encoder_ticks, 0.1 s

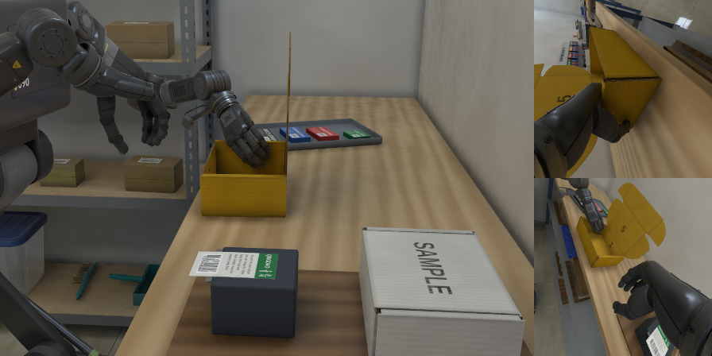R joints 47 64 -23 120 95 -73 -13, 415 -229 1022, 9 14 -99, 55 82 17, 29, tips 15 24 124, 21 69 126, 4 68 126, -13 69 121, -27 72 109. L joints 19 51 -22 118 54 -52 -56, 486 235 856, 65 16 -75, -21 98 2, 19, tips 13 -32 121, 20 -58 121, 4 -73 125, -12 -65 120, -27 -71 109. Torso joints 270. Base. Camera 890 -1153 1302, -25 91 -32, 96 27 1
2577,2779,1791,3409,3125,1213,1904,29,15,24,124,21,69,126,4,68,126,-13,69,121,-27,72,109,2264,2625,1795,3391,2665,1451,1411,19,13,-32,121,20,-58,121,4,-73,125,-12,-65,120,-27,-71,109,270,0,0,2048

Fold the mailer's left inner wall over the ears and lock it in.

2577,2779,1792,3409,3125,1213,1904,28,15,24,124,21,67,126,4,67,126,-13,68,122,-27,69,109,2264,2625,1795,3392,2666,1452,1410,24,15,-27,122,20,-62,123,4,-74,125,-13,-67,122,-27,-69,109,270,0,0,2048
